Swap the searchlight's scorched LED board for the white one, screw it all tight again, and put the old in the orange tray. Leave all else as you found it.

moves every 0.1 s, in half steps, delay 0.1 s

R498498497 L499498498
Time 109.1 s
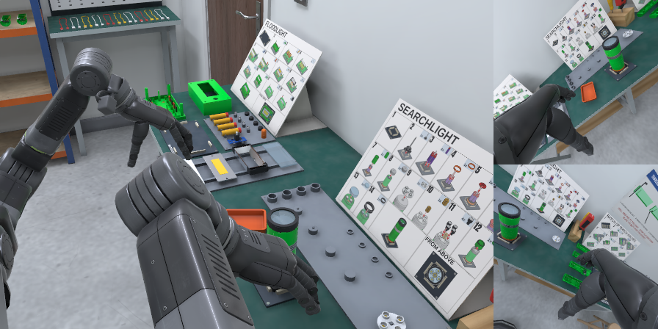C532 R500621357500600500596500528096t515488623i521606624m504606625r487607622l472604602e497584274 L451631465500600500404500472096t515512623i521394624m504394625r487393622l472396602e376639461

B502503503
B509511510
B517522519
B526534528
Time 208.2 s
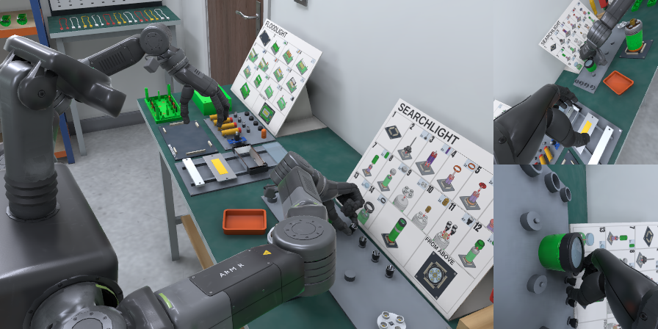C532 R557680468551579466555500583013t515527624i515567625m506543574r490541565l479540559e519627386 L470636517500600500401500515068t515495625i521411626m504412625r488411622l472409609e376617514

R499460498506502506500
R500452493511504514500
R498448485518508522500
R498450478523510526500
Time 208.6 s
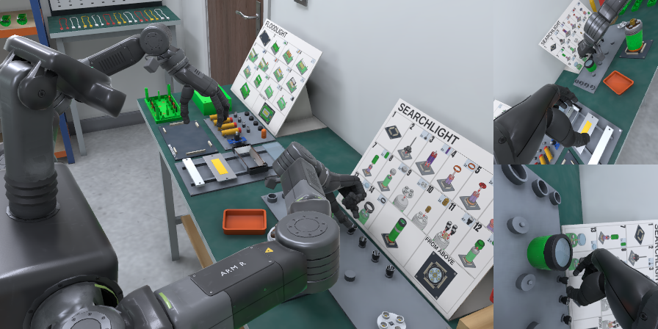C532 R557672468545584469557500582013t515527624i515567625m506543574r490540566l479539559e521623383 L470636517500600500401500515068t515495625i521411626m504412625r488411622l472409609e376617514

R495456473525510529500
R494462466526510531500
R493468465525510529500
R493470462525510529500
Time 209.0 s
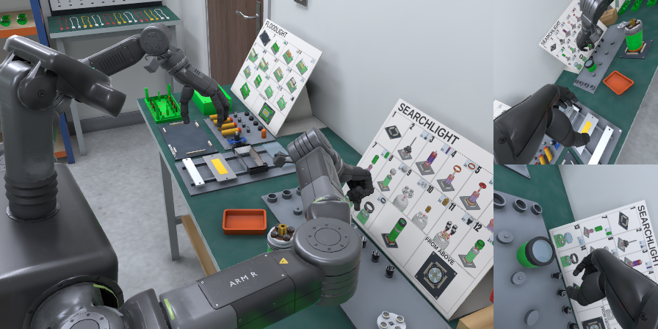C532 R556665463525595482563498578013t515527624i515567625m506543574r490540566l479539559e527622372 L470635517500600500401500515068t515495625i521411626m504412625r488411622l472409609e376617514

R491470459523510530500
R490472457521508527500
R491474461518506522500
R492478467512504516500
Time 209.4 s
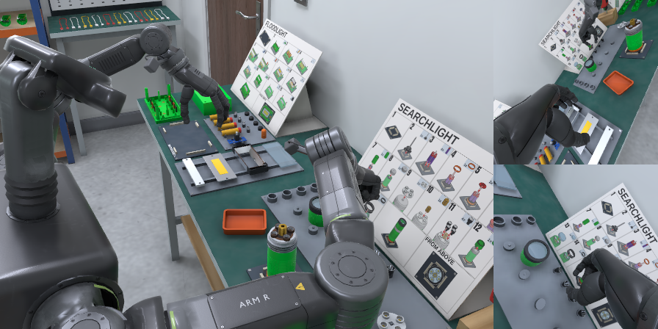C532 R553659456506600496568499573013t515527624i515567625m506543574r490540566l479539559e531623360 L470635517500600500401500515068t515495625i521411626m504412625r488411622l472409609e376617514

R494486483506502510500
R498496492502502503500
hold
hold
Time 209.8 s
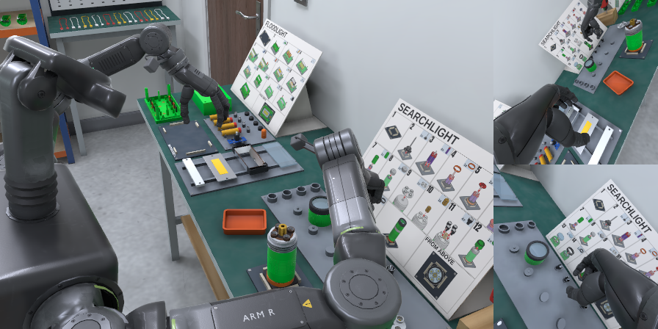C532 R552658453500600501569500572013t515527624i515567625m506543574r490540566l479539559e532623357 L470636517500600500401500515068t515495625i521411626m504412625r488411622l472409609e376617513

hold
Rt500498501i500503501m500500502
Rt499489502i500514502m499502515
Rt499475502i502525502m498520539
Rt500467499i505530500m498542547
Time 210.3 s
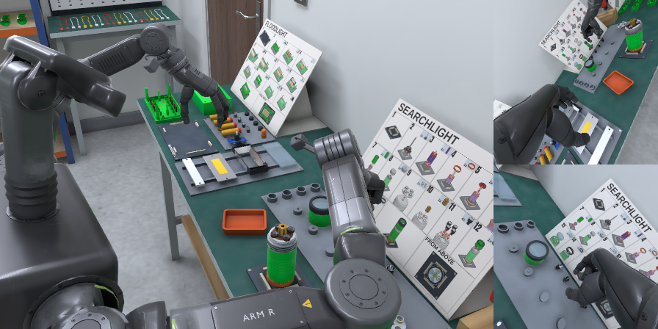C532 R552658453500600500569500572023t515521626i515575627m506543583r490540566l479539559e532623357 L470635517500600500401500515068t515495625i521411626m504412625r488411622l472409609e376617513

Rt501471496i508526497m499554534
Rt501483496m502546513
Rm502527502
hold
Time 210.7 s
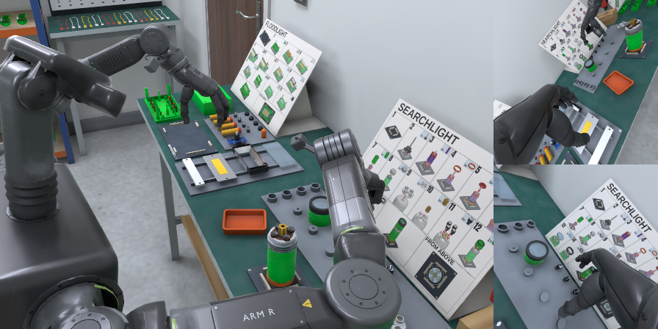C532 R552658453500600500569500572096t515488623i523606624m506603626r490540566l479539559e532623357 L470635517500600500401500515068t515495625i521411626m504412625r488411622l472409609e376617514

Ri501500500
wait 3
Lt500501500i499499500m500502500
Lt500505500i498494500m500516494r500510498l501503501
Lt500511500i496488500m501534479r500530487l504525501
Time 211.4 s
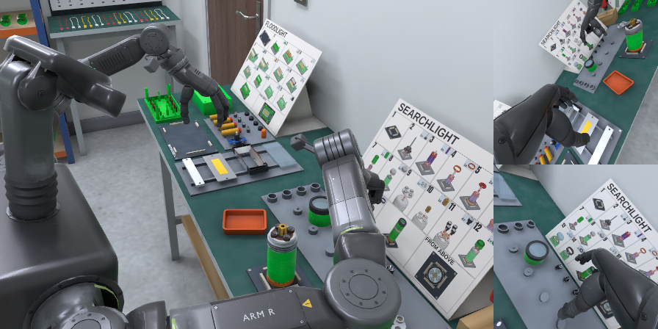C532 R552658453500600500569500572096t515488623i524606624m506606626r490540566l479539559e532623357 L470635517500600500401500515068t515496625i520410626m504416624r488413622l472410609e376617514

Lt500515499i495485498m502538461r502544464l507548485
Lt500512498m502527461r503537453l506547460
Lm501512474r502518463l503525452
Li499497499l501505468
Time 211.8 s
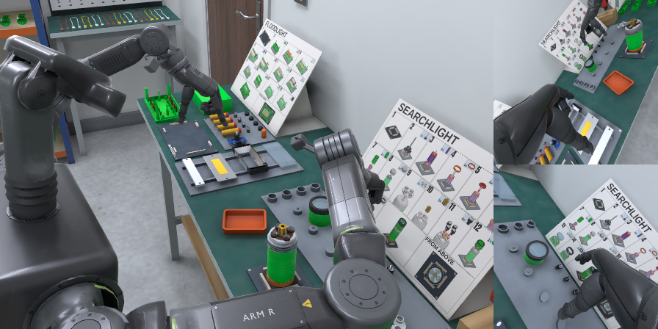C532 R552658453500600500569500572096t515488623i524606624m506606626r490540566l479539559e532623357 L470635517500600500401500515070t515511623i516397625m506455584r490459581l479462583e376617514

Lm501501494l500499488
Lm501500495r500500498
Lr500500498l500500498
Lr500500498
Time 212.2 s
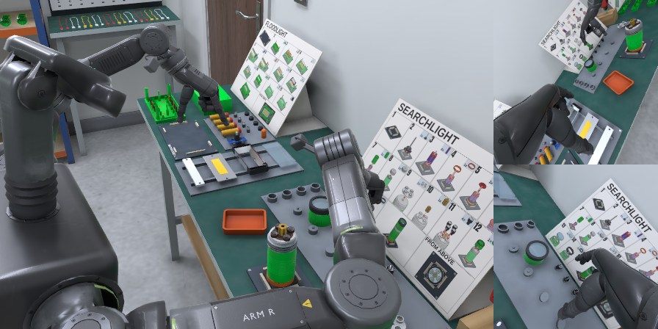C532 R552658453500600500569500572096t515488623i524606624m506606626r490540566l479539559e532623357 L470635517500600500401500515072t515512623i515394624m507456574r490460570l479462561e376617514

Lr500500498
Lr500500498l500499499
Lr500500498
Lr500500498l500499499
hold
R494496487503498505500t500511502i500495501m500494500 Lt500489502i500505502
R485492472510498513500t500517502i500489501m500489500 Lt500484501i500511501
R481492458518498522500t500516501i500487500m500489499 Lt500484497i500511501
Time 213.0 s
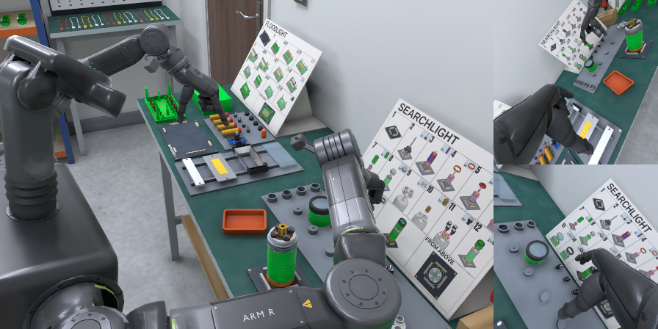C532 R551657452498600501569500573095t515493624i524602625m506603626r490540566l479539559e532624353 L470636517500600500401500515065t515507624i515397625m507456574r490460567l478461560e376617514

R481492453523496526500t500505500i500489500m500489500 Lt500488492i500511498
R482494455525494529500t500503500i500496500m500495500 Lt501488484i500512489
R481494458524494532500i500497500m500495500 Lt501490486i501514483
R483496461524496532500t500506500m500499500 Lt501489490i501511485
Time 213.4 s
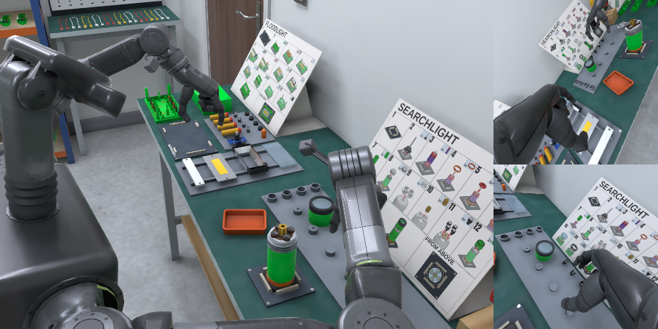C532 R547656444480596517567501575072t515504625i524590625m506592626r490540566l479539559e534630339 L470635517500600500401500515037t516488613i515416619m507456574r490460567l478461560e376617514

R484496463523496530500t500514499i500494500m500495499r500500498l500500498 Lt501489496i501510492
R486496462525496529500t500502500i500498500m500498500r500500501l501500500 Lt501490498i501510498
R485496464526494531500t500496500i500501500r500500501 Lt501492500i501511500
R485498464524496532500i500502500l500500501 Lt500497498i501505498m500500499r500499498l500500499
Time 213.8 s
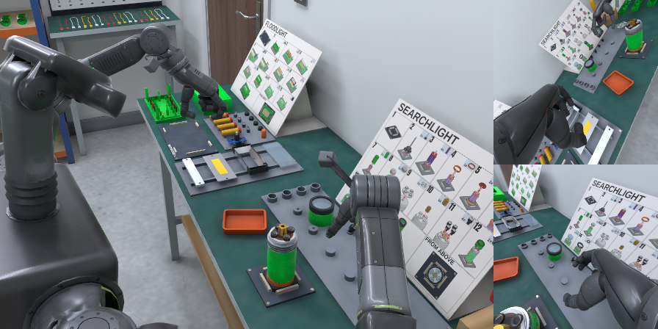C532 R543655438460586531564502577060t515512624i524586625m506588625r490540565l479539559e532637327 L470635517500600500401500515018t517476606i517429608m507456574r490460567l478461560e376617514

R485498464524496532500 Lt499505500i500501500m499500500r500499500l501500500
R485496464525496529500 Lt499503500i500501500
R485498464525494529500 Lt500499501m500500501
R484498465526494531500 L503498489500502500500
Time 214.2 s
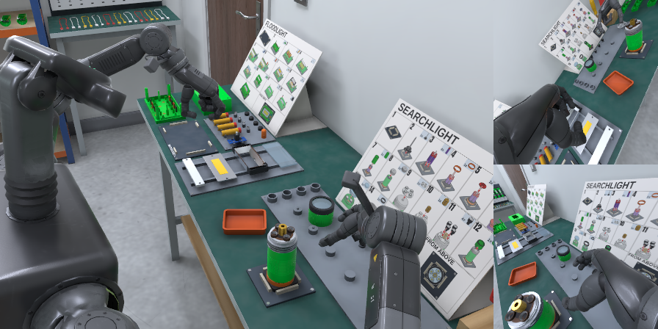C532 R540654431442569543561502579067t515506625i524588625m506588625r490540566l478539560e529644318 L470635517500600500401500515017t516477606i517433608m506457574r490460566l479461560e376617513

R482500466524494532500 L511498472500506500500t501496500
R479500466523496530500 L520496455500514500500t501491496i502510496m500500498r500500498l500500499
R472500466525496529500 L527496444500518500500t500498500i500501500m499500500r500500499l500501500
R462504472525496529500 L533496431500526500500t501495498i501505498m500500499r500500499l500500499
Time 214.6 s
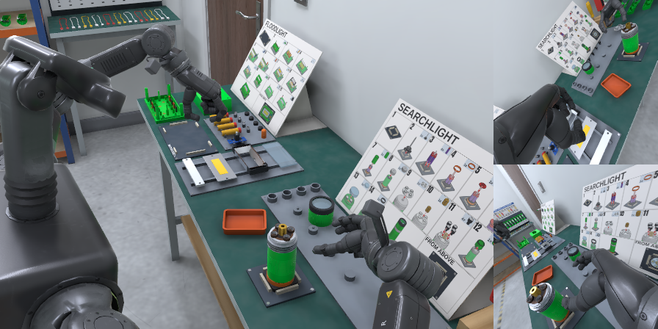C532 R536654426429550550558502581067t515506625i524588625m506588625r490540566l478539560e525650312 L472635513500600499402500519010t517471606i518436607m506457574r490459566l479461559e378617514

R447508486522496529500 L541498417500534500500t500503502i499495502m500500501r500500501l500500501
R436514506516496523500 L547498404500544500500e566486504
R431518525 L549498400500552500500
R440516532504498502500 L549496400502556499500
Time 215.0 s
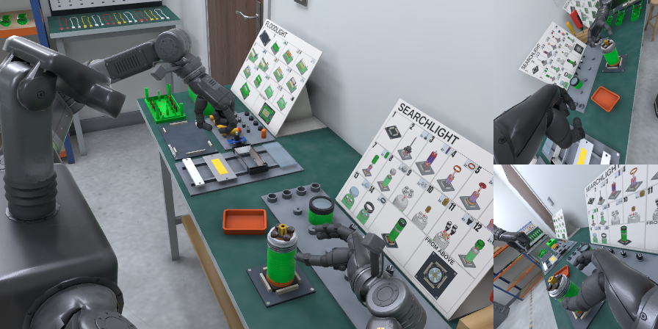C532 R526655423420528554556500583067t515506625i524588625m506588625r490540566l478539560e520658307 L480635497500600500409500542009t518470606i518436607m506457574r490460566l479461560e388615515

R454512528 L549498400500558500500
R469508519t500506500i500494500m500494500 L550498397500560500500
R480502510t500511500i500488500m500489500 L550498394499562498500e610492477
R489500505t500512500i500488500m500488500 L550498394499564498500e614492468
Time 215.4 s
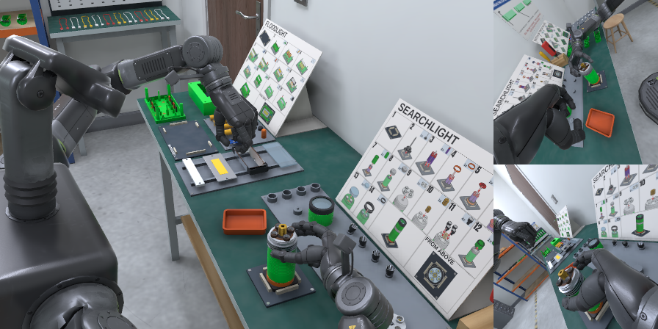C532 R516658429420526554555500583062t515508625i524585625m506585625r490540566l478539560e519661309 L492635474499600500437499578011t518471606i518434608m506457574r490460566l479461560e413614513

Rt500511500i500501500m500495500 L550496397500562500500e615492458
Rt500509499i499497500m500497499r500500499 L548498398500560500500e616494448
Rt502529494i498487498m500488496r500500497l501500498 L550498397500558500500e616496437
Rt503544486i498475495m500477493 L548498398500552500500e611498428
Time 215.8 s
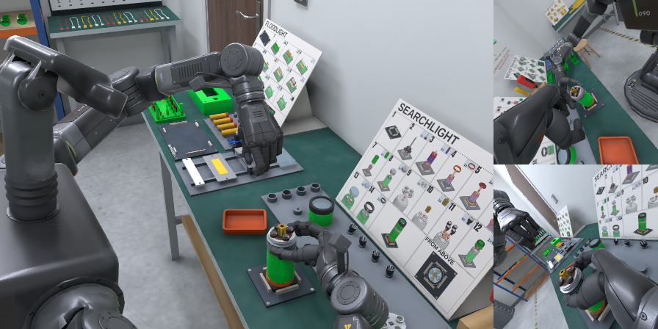C532 R515658429420526554555500583054t516513625i524582626m506582626r490540566l478539559e519661309 L503635453500600500476500597011t518471606i518434608m506457574r490460566l479461560e436612503

Rt504548483i498473494m499474492r500500497l501501497 L548498398500548500500e601494420
Rt504549481i498471493m499473491r500500497 L542506411499540498500e584498426
Rm499473491r500500497l501500498 L533518431499530498500e561506439
R498502501r500500497l500500498 L520530455500520500500e541514459
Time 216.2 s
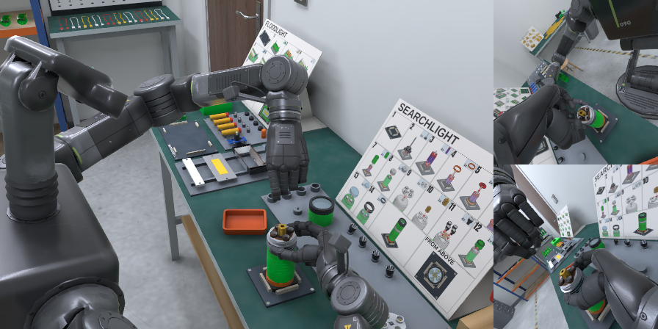C532 R515658429420526554555499583051t515515625i525580625m506581625r490540563l479540556e519661309 L512635436500600500505500600011t518471606i518434608m506457574r490460566l479461560e451611491

R498506501t505548481i495474494m500472491r500500497l500500498 L507530481500512500500
R498508501 L500524496
R500510500r500501497l500501498 L498514504
R499514498 L499506503
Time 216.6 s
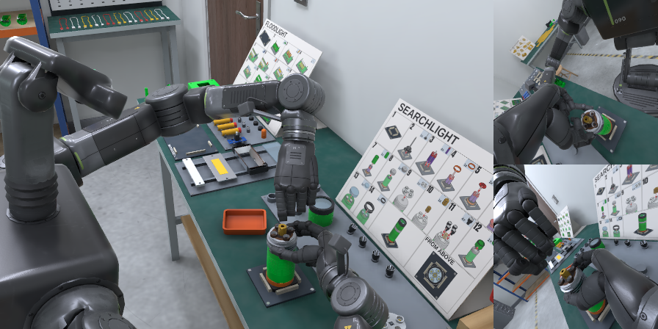C532 R515658429420525554555499583050t516515624i526579625m506581625r490540559l479540554e519662309 L515642430499600500515500599011t518471606i518434608m506457574r490460566l479461560e456614486

R499516498
R499518498r500501499l500501498
L497498499
hold
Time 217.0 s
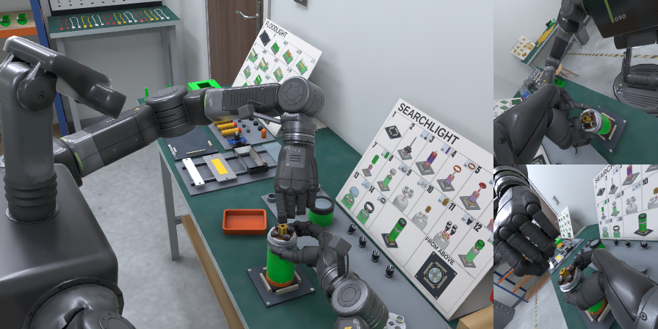C532 R516658429420525554555498583050t517515624i526579625m506581625r490541557l478541552e519662309 L515642430500600500515500599011t518471606i518434608m506457574r490460566l479461560e456615486

Rt503549481i495474494m499473492r499501499
R500516500
hold
hold
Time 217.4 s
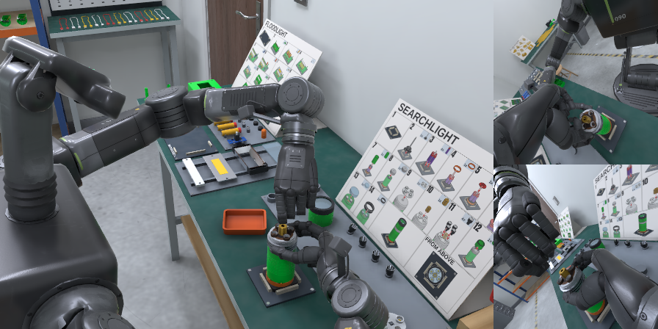C532 R516658429420525554555497583050t518515625i527579625m506581625r490542556l478542551e518663310 L515643430500600500515500599011t518471606i518434608m506457574r490460566l479461560e456615486

L498496504
L497498507
hold
hold
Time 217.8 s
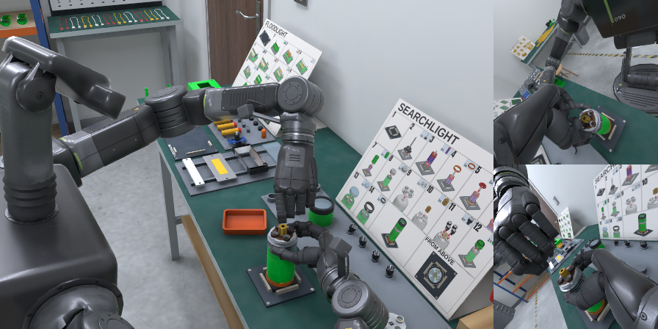C532 R516658429420525554555497583050t518515625i527579625m505581625r490542556l478542551e518663309 L514642431500600500515500599011t518471606i518434608m506457574r490460566l479461560e456615486

hold
L498510501
L500522500
L501536502
L498538501499502498500
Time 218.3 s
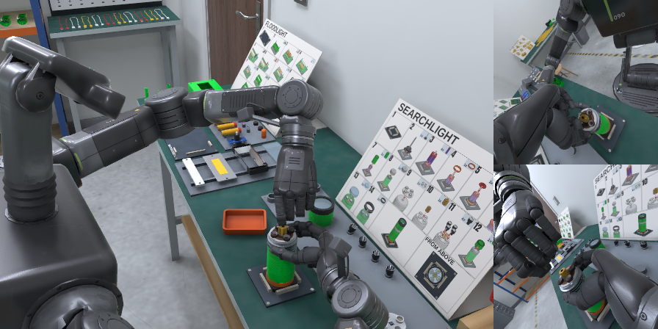C532 R516658429420525554555497583050t518515625i527579625m505581625r490542556l478542551e518663309 L515645431500600500515500599011t518471606i518434608m506457574r490460566l479461560e456616487

L498536501
L498526501t500497500i500502500
L498516501t500495500i500505500
L498508501
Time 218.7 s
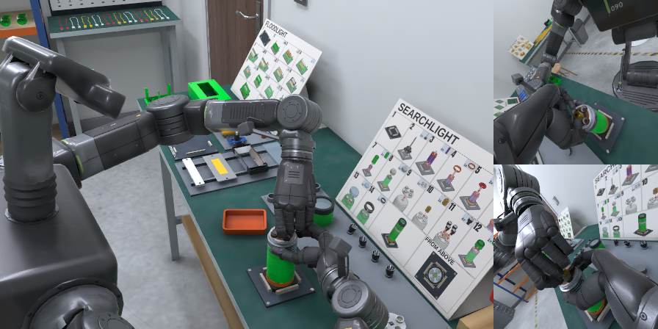C532 R516658429420525554555497583049t518515625i527579625m505581625r490542556l478542551e518663309 L515652430500600500516500599010t518471606i518435608m506457574r490460566l479461560e456621487

Li501505500
Lt500503500i501505500
Li500501500
Lt501492495i501508495m500500499r500500498l500500498
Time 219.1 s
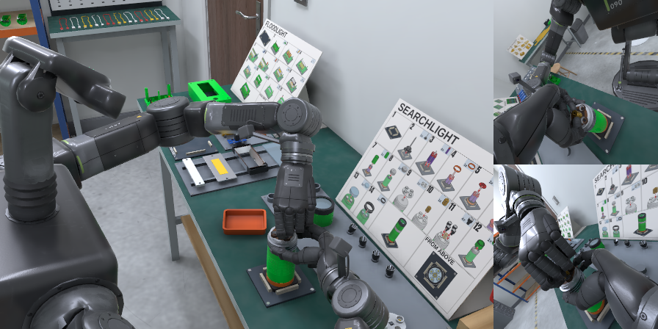C532 R516658429420525554555498583049t518515625i528579625m504580625r490542556l478542551e519663309 L515653431500600500516500599005t517468607i518440608m506457574r490460566l479461560e456621488

Lt502481490i503515490m500500497r500500497
Lt502483492i503514492l501500497
Lt502486493m500500497r500500497l501499497
Lt502485493m500500497r500500497
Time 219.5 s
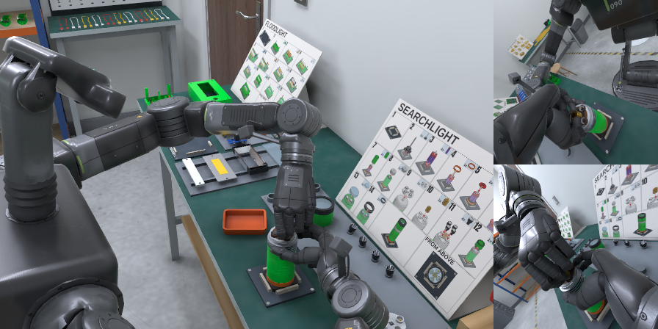C532 R516658429420525554556498583049t518515625i528579625m504580625r490542556l478542551e518663309 L515653430500600500516500599003t518467606i518441607m506457571r490460564l479461557e456621488

Li503515491m500500497l501500498
Lt502485492m500500497r500500497l500500498
Lt502484491i504517490m500500497l500500498
Li503517489m500500497r500499497l500500498
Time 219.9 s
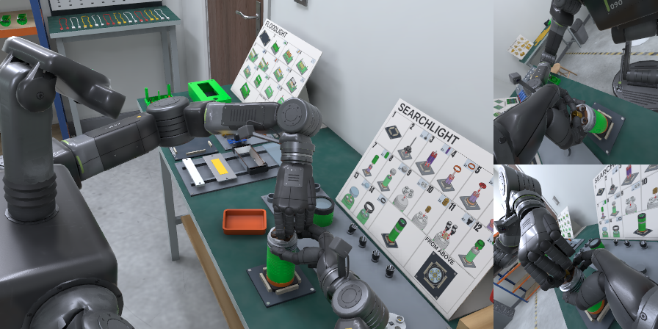C532 R516658429420525554556498583049t519515625i528579625m504580625r490542556l478542551e518663309 L515653430500600500516500599003t518467606i519441608m506457568r490460560l479460554e456621488

Lt502482490i504518488m500500497r500499497l500499498
Lt502480488i504519487m500500497l500499498
L498500501500496500500m500499498r500499498e497492502
L499500503500484500500i505520486l500499499
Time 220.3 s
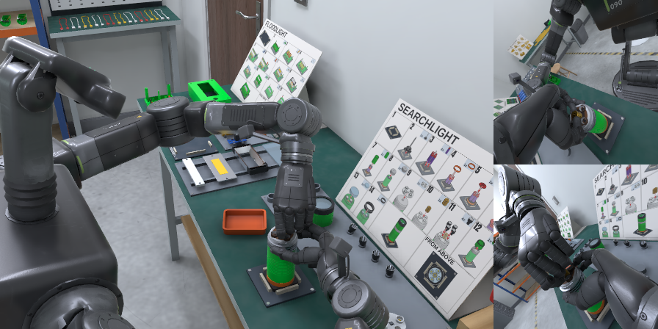C532 R516658429420525554556498583049t519515625i528579625m504580625r490542556l478542551e519663309 L515653430500600500516500599003t518467606i518441608m506456564r490459557l478459552e456621488

L497500502501470502500t503477486i505522484m500499499r499499499l500499499
L497500502500462500500t503477485r499499499
L498500501502460499500t505476484i506523482
L499500503500460500500
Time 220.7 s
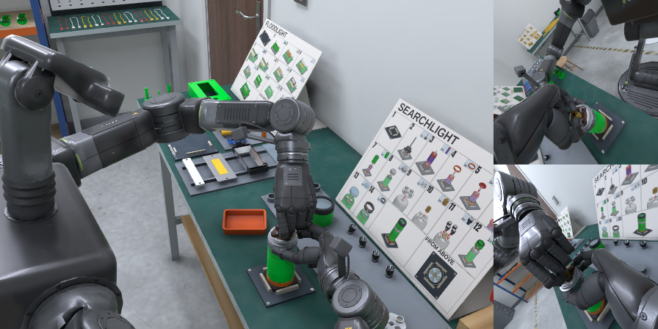C532 R516658429420525554556498583049t519516625i528580625m504580625r490542556l478542551e518662310 L515653431500600500495500600004t515467606i518441608m506455563r490458556l478458551e451620492

L501500502500460500500r500499500e474486523
Rt500548481i493472494m502475492r500501499 L501500502500458500500
L501500502502458499500
L499500503500460500500
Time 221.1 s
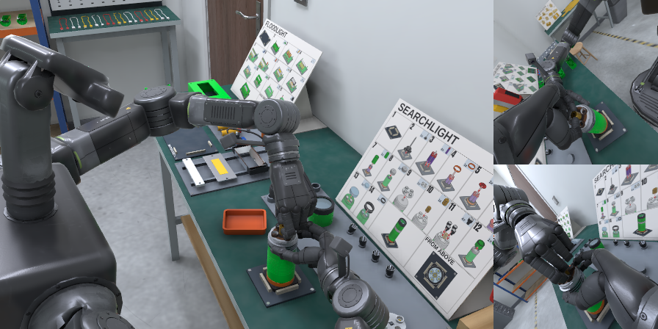C532 R516658429420525554556498583049t518515624i528579625m505580625r490543556l478542551e518662309 L515653431500600500467500595003t516466606i518441608m506455563r490457556l478458551e446617496

L499500503500464500500
L499500503500476500500
L499500503500490500500
hold
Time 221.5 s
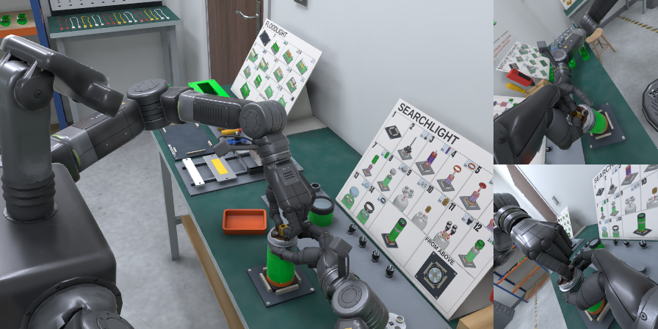C532 R516658429420525554556498583049t518516624i528579626m505580625r490543556l478542551e518662309 L515653431500600500449500586003t517467606i518441608m506455563r490457556l478458551e443616498

hold
hold
L498500501500466500500t504480487i505520486e482464509
L498500501500430500500t504484490i504517489
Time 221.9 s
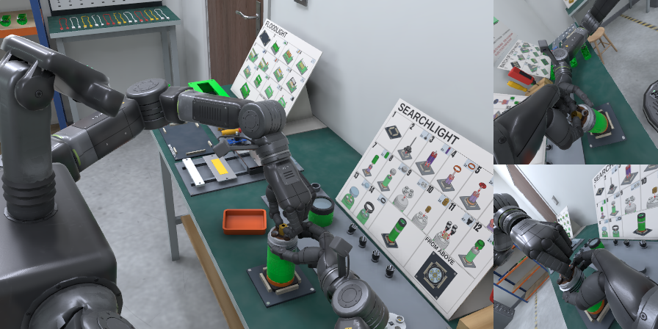C532 R516658429420525554556498583049t519516624i528580626m505580625r490543556l478542551e518662309 L515653431500600500447500585003t517467606i518441608m506455563r490457556l478458551e442613499

L497500502502412499500t503487493i503514492
L498500504500410500500t502489494i503512493
L497500502500410500500t500491495i502511494
L496500500500406500500t500492496i501510495e519470474
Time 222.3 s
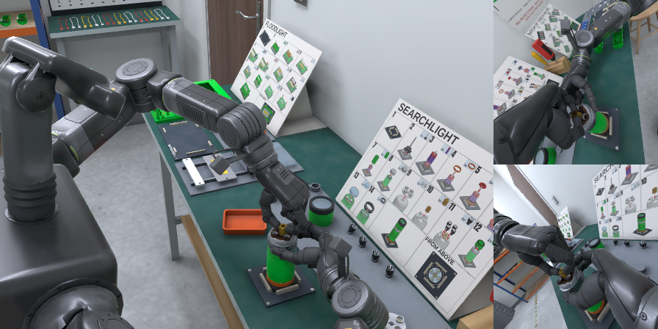C532 R516658429420525554556498583049t518516624i528580626m505580625r490543556l478542551e519663309 L515653432500600500408500539004t519467606i520441608m506455563r490457556l478458551e439601498

L497500499500400500500i500509495
L498500501500392500500t501493496e549464442
L498500501500382500500
L497500499500378500500i501508496e565460407
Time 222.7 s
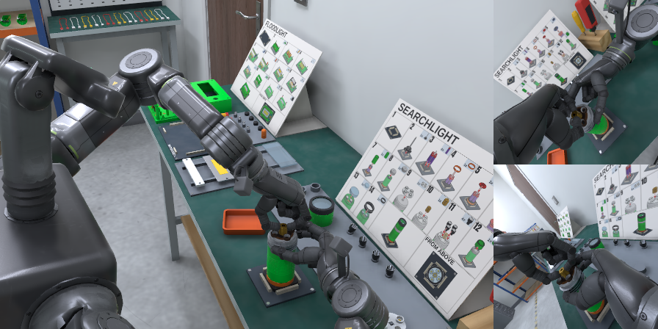C532 R516658429420525554556498583049t519516624i528580626m505580625r490543556l478542551e518662310 L514653432500600500404500470004t517467606i519441608m506455563r490457556l478458551e447594488

L496500498501372502500t502494497
L497500499501370502500e562484399
L498500501501372502500
L498500501500374500500e554530423
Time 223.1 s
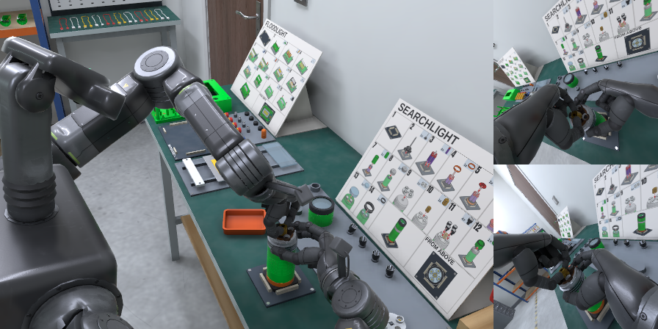C532 R516658429420525554556498583049t518516624i528580626m505580626r490543556l478542551e519663310 L514653431501600500462500408004t518467606i518441608m506455563r490457556l478458551e460591469

L497500499499374503500e546528425
L497500499499378503500e528504427
L498500501498400501500e517486436
L498500501500426500500t500495498i501505497e508490455
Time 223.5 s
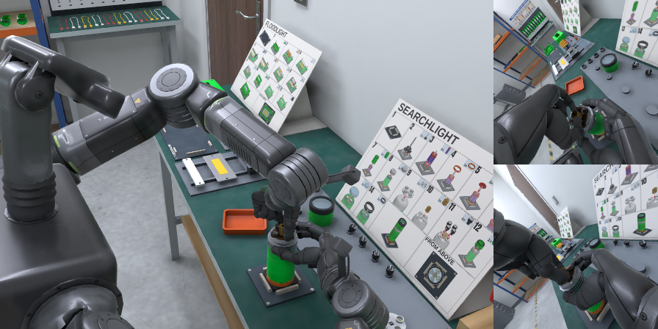C532 R516658429420525554556498583049t518516624i528580626m505580626r490543556l478542551e519663310 L514653431500600500544500410004t518467606i518441608m506455563r490457556l478458551e466593455

L499498503498460501500t500499499i500502499
L498498501498484501500t500501500i500499500
L498496501t501502500i500498500
Ri493471492m501474491 L498496501498512501500t501503500i500498500
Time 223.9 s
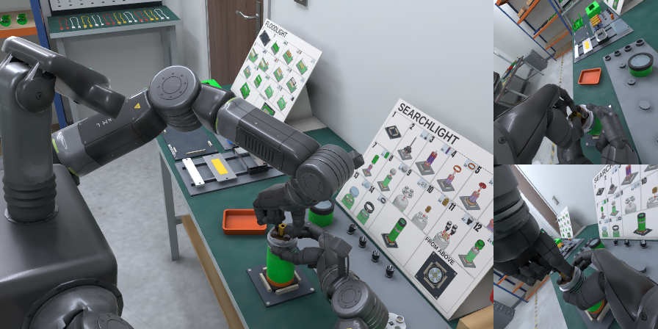C532 R516658429420525554556498583049t518516624i528580626m505580626r490543556l478542551e519663310 L514653431500600501565500424005t517468607i518441608m506455563r490457556l478458551e467592453

L498498501498554501500t501503500i500497500e494502525
L498500501498598501500t500503500i499497500e488510554
L499500503498624501500t499501500i499496500m500501504r500501502l500501501
L499496503499626498500m500501506r500500504l501502505e462476568
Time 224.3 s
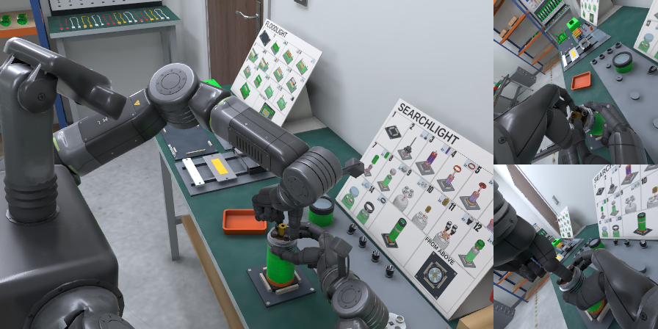C532 R516658429420525554556498583049t518516624i529579625m505580625r490543556l478542551e519662310 L514653431499600500525500403011t518472607i518437608m506455563r490457556l478458551e464593461

L498498501500628500500m500500506r500501504l500501504
L498498501500628500500m500500506r500503505l501502506
L499500503500626500500m500500506r500503504
L499500503500624500500r500501504
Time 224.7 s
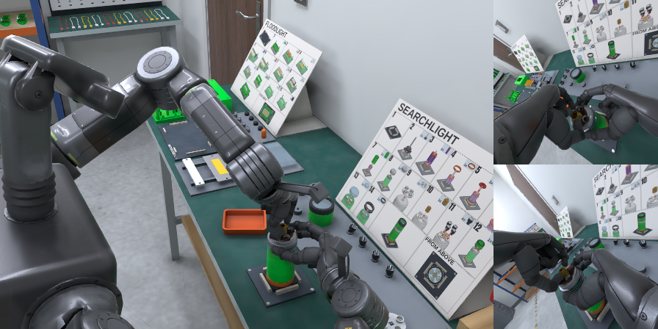C532 R516658429420525554556498583049t518516624i529579625m505580625r490543556l478542551e518662310 L514653431499600500440500420011t517471607i517435608m506456571r490459562l478461557e454591478

L500500500500624500500r500499503l500500502
L500500500498620501500r500500502e439542584
L501500502497610499500r500500502
L501498502497600499500
